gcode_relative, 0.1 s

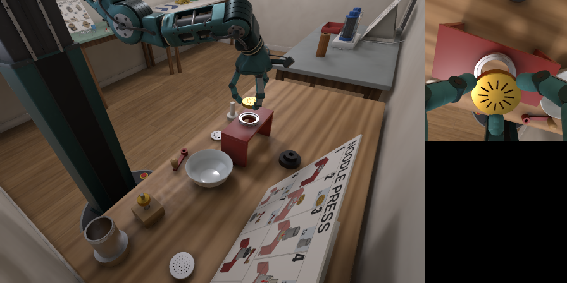R 577 175 188, 0 0 -100, -32 -95 0, 50, tips 0 -33 152, 29 17 152, -29 17 152. Base. Camera 766 -405 526, -38 67 -64, 88 46 -5

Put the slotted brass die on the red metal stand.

G91 G1 X-1.0 Y-0.3 Z-7.9 A0.0 B0.0 C0.0 S35.1
M100 (middle) -0.9 -0.6 -0.4
